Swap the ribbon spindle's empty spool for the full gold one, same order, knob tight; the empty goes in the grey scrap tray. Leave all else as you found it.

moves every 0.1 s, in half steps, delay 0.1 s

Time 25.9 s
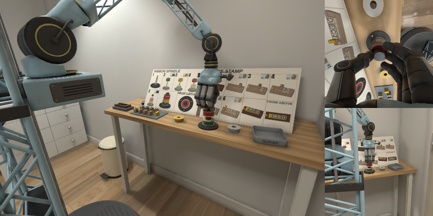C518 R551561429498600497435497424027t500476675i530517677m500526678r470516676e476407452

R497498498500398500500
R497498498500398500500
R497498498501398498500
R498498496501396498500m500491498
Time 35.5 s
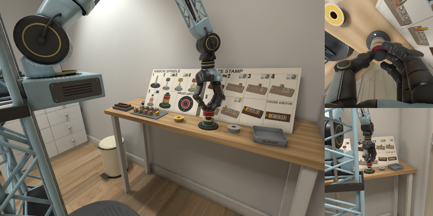C518 R550561430504600500599496513026t500477675i530515677m500526679r470516677e485395418

R502500497500392500500
R503500495501392503500
R503500495501392503500
R504500498500392500500
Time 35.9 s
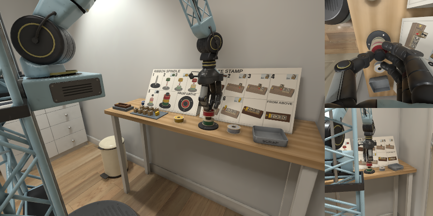C518 R550561429502600503558497581026t500477675i530515677m500526679r470516677e490395404

R504500498500392500500
R504500498500392500500
R503500499502392501500
R503500499501392503500
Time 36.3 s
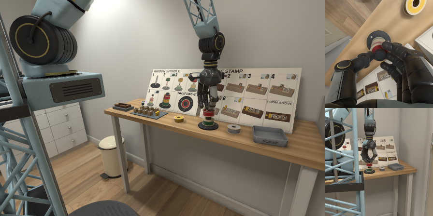C518 R551561429500600503480497598026t500477675i530515677m500526679r470516677e494397391

R503500502499394502500
R502500501500398500500
R501500503500398500500
R501500503500398500500
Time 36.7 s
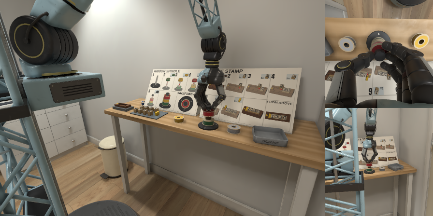C518 R551561429497600502416497554026t500477675i530515677m500526679r470516677e499402379

R501500503500400500500i500499500m500486496r500499500
R499498502502402501500
R499498502502402501500
R499496502500404500500
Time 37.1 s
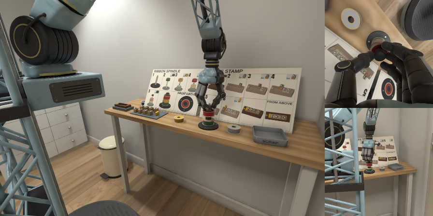C518 R551560430497600499402497481026t500477675i530515677m500526679r470515677e502407370

R499494502500436500500
R499490502500476500500
R500492500500496500500
hold
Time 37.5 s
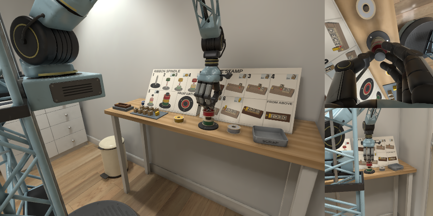C518 R551559430497600498416497445026t500477675i530514677m500526679r470515677e504409365

hold
R494480501
R481462504500498500500
R445466512500492500500
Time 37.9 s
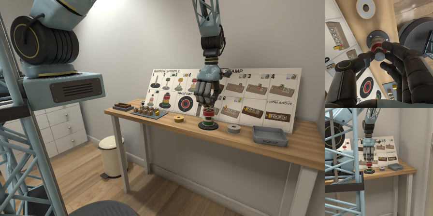C518 R551556430497600498416497445024t500478675i530514677m500525679r470515677e502408364

R411490522500486500500
R400526524500484500500
R409558520500484500500e511506531
R442592513499490502500
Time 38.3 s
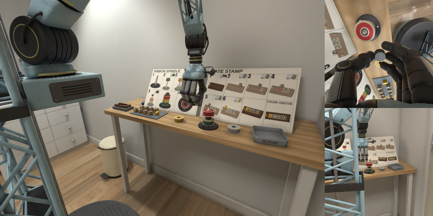C518 R532557435498600498422497437025t500478675i530514677m500526679r470515677e497401368

R478608505
R496598502
R500574500t500506499m500489497
R498548499t500502500m500496499
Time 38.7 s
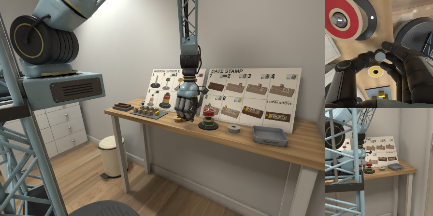C518 R527578436497600497424496435026t500478675i530514677m500527679r470515677e507411376

R501528498t500500499m500501500
R500512500t500500499i500501500r500501500
Rt500499499i500502500m500501500r500502500
hold
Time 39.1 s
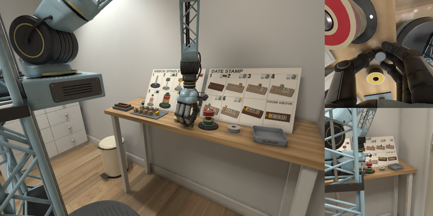C518 R527583436497600498424496435029t500477675i530515677m500529680r470515677e510416379

Rt500497500i500504500m500503499r500504500
Rt500492501i500510501m500506499r500510501
Rt500487501i500514501m500507499r500514501
Rt500485501i500513501m500504499r500512501
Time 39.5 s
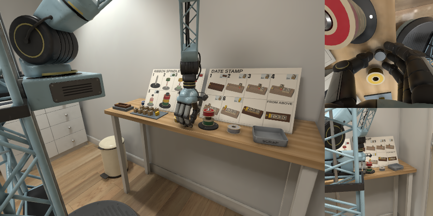C518 R527583436497600498424496435036t500473675i530522677m500532679r470522677e510416379

R500502500t500487500m500500499
R500500500t500491500i500503500m500497499
R500484500t500490500i500504500m500501500r500505500
R500462500t500491500i500507500m500505500r500508500
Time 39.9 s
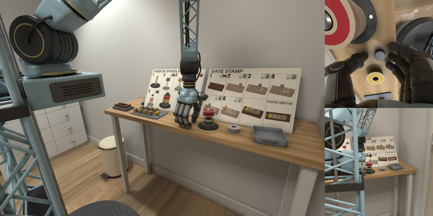C518 R527583436497600498424496435051t500460675i530532678m500533678r470531678e510416379

R500434500t500494500i500510500m500509500r500510500
R500412500i500510500m500509500r500510500
R517400496500502500500t500499500
R539404491502506501500e460464447
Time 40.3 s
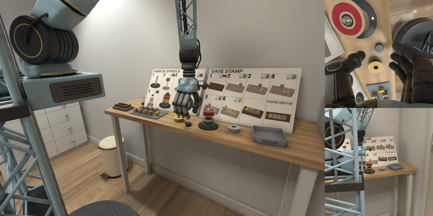C518 R527567436498600497424497435066t500453675i530542678m500542678r470542678e503407375

R570432483501512503500m500502500
R595466477501520503500
R593506481502520501500
R575536483500516500500
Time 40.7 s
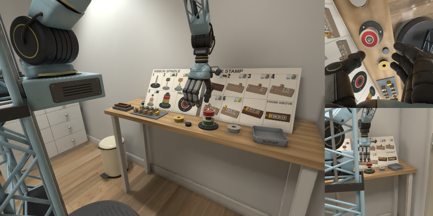C518 R543555432497600498417497444068t500453675i530544678m500544678r470544678e499403366

R542548489498510499500
R515548498t500501500i500499500m500499500r500499500
R502538501t500505500i500495500m500495500r500495500
R498528499t500508500i500492500m500492500r500492500
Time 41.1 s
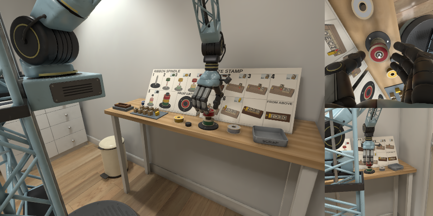C518 R551565430496600498414496449067t500453675i530544678m500544678r470544678e506412366

R498516499t500511500i500490500m500489500r500489500
Rt500507500i500494500m500494500r500494500
R500500500t500503500i500499500m500499500r500499500
Rt500504500i500499500m500498500r500499500
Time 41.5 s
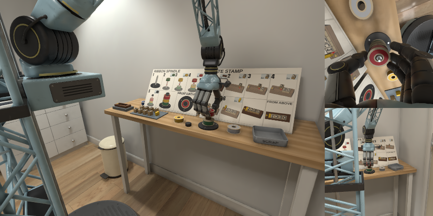C518 R551568430497600498414496449050t500462676i530535678m500535678r470535678e507414367

R500496500
R500480500i500497500m500496500r500497500
R500458500t500504499m500495499
R497436501i500497500m500494499r500497500
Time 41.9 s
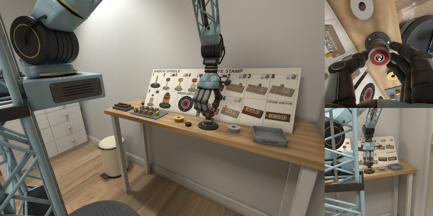C518 R551565430497600498414497449049t500464676i530533678m500536678r470533678e506413367

R491422506t500504499
R463438521502492501500m500494499
R429466541502482501500i500499500e475468510
R407490557499478502500e483474527
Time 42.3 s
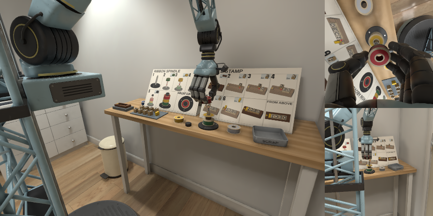C518 R548552432498600498415497447048t500464675i530531678m500536678r470531678e499404365

R397498562499476502500e484476540
R392502562499476502500e486478545
R393504560500476500500e486480548
R394506563500476500500
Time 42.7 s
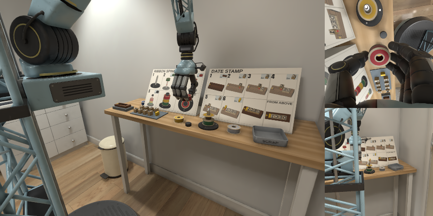C518 R523551446498600497428497431048t500464675i530531678m500536678r470531678e495398373

R395512561502476501500
R406536554501478503500
R423566543499482502500
R456594529500490500500
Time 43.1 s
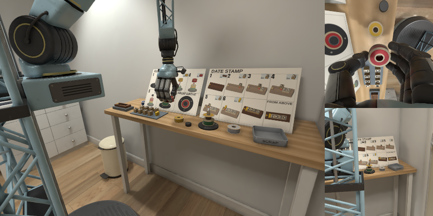C518 R502557459498600497440497420048t500464675i530531678m500536678r470531678e494396387

R482606510
R497594501e546562548
R503572499m500495499e534550533
R501546498t500501500m500498500e520532524
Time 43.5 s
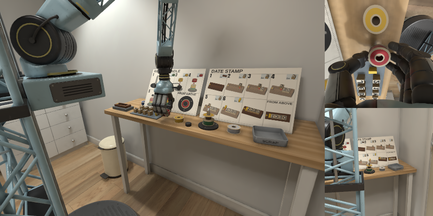C518 R497577461498600497443496418048t500464675i530531678m500536678r470531678e503408402

R500528500t500499500m500501500e510518518
R501514498i500501500r500501500e502508511
R501504498500500500500t500499500i500502500m500501500r500502500e500502504
Rt500499500m500501500
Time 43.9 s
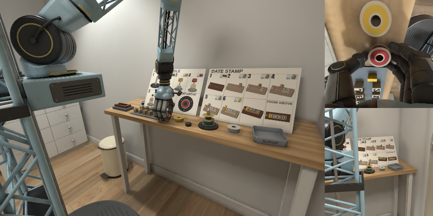C518 R497583461498600497443497418051t500463676i530531678m500537679r470531678e506414406

Rt500497500i500503500m500503500r500503500
Rt500493500i500508500m500506500r500508500
R500500500t500490500i500512500m500508500r500512500
Rt500493500m500505499
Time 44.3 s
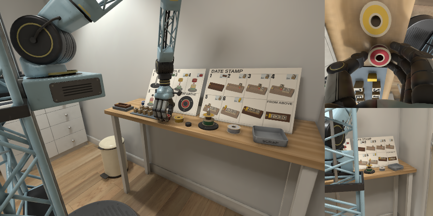C518 R497583461498600497443496418059t500459676i530537678m500541679r470537678e506413406

hold
Rr500502500
hold
R500490500
R500468500
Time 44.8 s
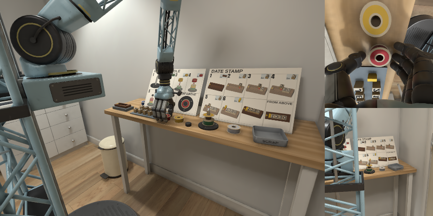C518 R497583461498600497443496418067t500454676i530544678m500545678r470544678e506413406

R500452500
R500448500
R499460502
R500480500
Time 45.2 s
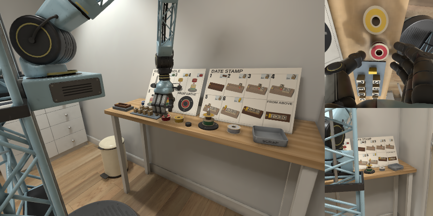C518 R498574461498600497443497418067t500454676i530544678m500545678r470544678e502407402

hold
hold
hold
Rt500498501i500503501m500501501r500503501
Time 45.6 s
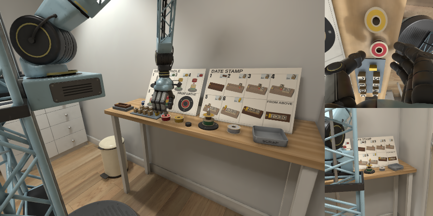C518 R498572461498600497443497418067t500454676i530544678m500545678r470544678e501406400

Rt500488504i500520502m500510503r500517502
Rt500473505i500542499m500523504r500541500
Rt500464502i500560488m500537501r500562488
Rt500465497i500550484m500535497r500559478
Rt500479496i500538480r500538479
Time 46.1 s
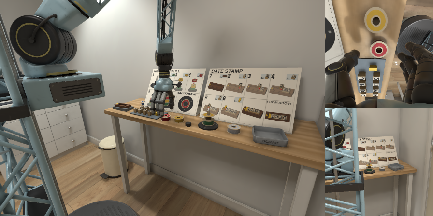C518 R498572461498600497443497418115t500430681i530586678m500568682r470585679e501406400

Rt500489496r500518487
Rt500493497i500511492
Rt500496499
R498492499t500501499m500497500r500501499
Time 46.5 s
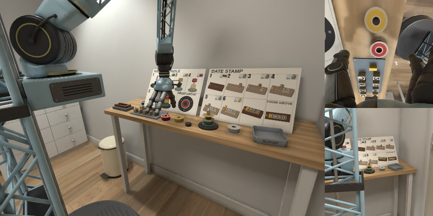C518 R498572461498600497443496418152t500410677i530623658m500590678r470624658e501406400

R498472499t500507500m500494500
R508448495t500510500m500491500
R526426486500504500500t500510500m500490500
R549426472500512500500t500510500m500490500
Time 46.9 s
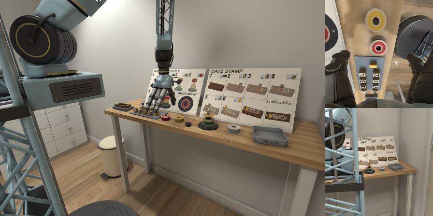C518 R498566461498600497443497418146t500414676i530625657m500583678r470624657e498402397

R576450455501522503500t500508499m500490499e490486423
R596478442501530503500t500507499m500490499e507506426
R606494437500532500500t500506500m500490500e513516435
R606500437500530500500t500506500m500490500e515520446
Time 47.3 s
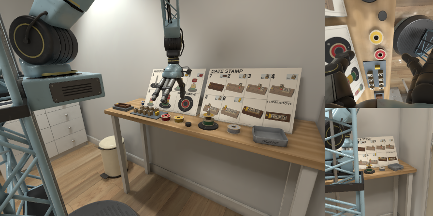C518 R513555452498600498431497428122t500425676i530625657m500570678r470625657e495397381

R605500439500530500500t500507500m500489500e516522453
R606500437500530500500t500508500m500489500
R605502439498530499500t500509499m500489500
R591518446499526497500t500509499m500488500
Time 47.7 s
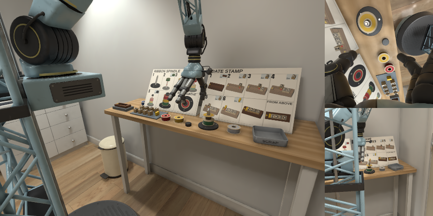C518 R536554439496600498416496445102t500432676i530625657m500557678r470625657e498402370

R562556466499516497500t500509500m500495500
R531582482499508497500t500509500m500495500
R510574495t500509500m500497500
R500554500t500509500m500494500
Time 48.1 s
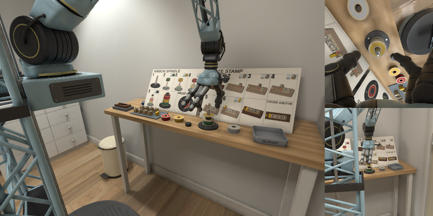C518 R551565430496600499410496457083t500442676i530625657m500548678r470625657e506412367

R497536501t500510500m500492500
R499526502t500511500m500490500
R499510502500500500500t500511500m500489500
R497502501t500512500m500495500
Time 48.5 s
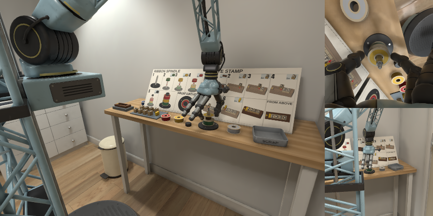C518 R551573430497600499410497457066t500451676i530625657m500541678r470625657e509417370

Rt500512500m500495500
Rt500501500m500498500
Rt500502499i500498502m500492498r500496503
Rt500502499i500493506m500491498r500493506
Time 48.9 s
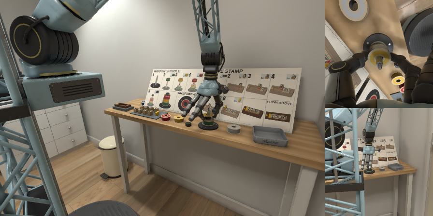C518 R551574430497600499410496458046t500464676i530625657m500533678r470625657e510417370

Rt500504499i500491508m500492498r500492506
R500484500t500504499i500491507m500494499r500492506
R500462500t500505499i500493505r500492506
R500438500i500496503r500492505
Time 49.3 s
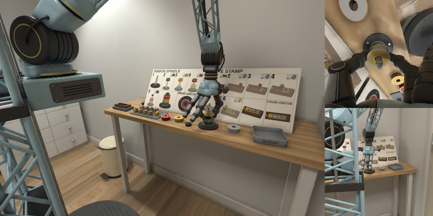C518 R551573430497600499410496458043t500463675i530616665m500529677r470616663e509416370

R500422500m500494499r500492505
R505418496i500502498r500492505
R515422488
R544446468502502501500r500495503e486492463
